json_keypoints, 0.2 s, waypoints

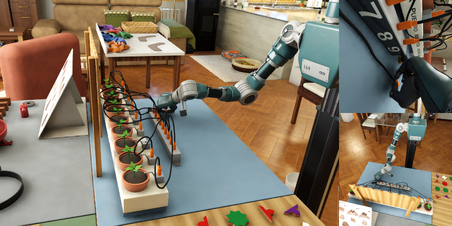R 552 -390 808, -25 -56 -79, 92 -39 -1, 1, tips 17 34 107, 19 57 107, 7 44 66, -10 40 59, -21 40 53. Base. Camera 998 841 1414, -32 -85 -42, -94 33 5
{"arm": {"points": [581.8, -321.8, 902.3, 542.6, -385.5, 807.8, 561.7, -393.7, 807.7], "thumb": [17.0, 34.5, 106.7], "index": [18.5, 56.7, 107.4], "middle": [6.5, 43.8, 65.8], "ring": [-9.5, 39.9, 58.6], "little": [-21.2, 39.9, 53.4]}, "base": [0.0, 0.0, 0.000]}

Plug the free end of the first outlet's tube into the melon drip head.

{"arm": {"points": [580.6, -310.2, 948.7, 544.9, -367.9, 849.2, 563.3, -375.8, 849.1], "thumb": [20.0, 52.5, 95.7], "index": [22.5, 41.7, 97.4], "middle": [6.5, 43.8, 64.2], "ring": [-9.6, 40.8, 56.8], "little": [-21.0, 40.7, 52.3]}}
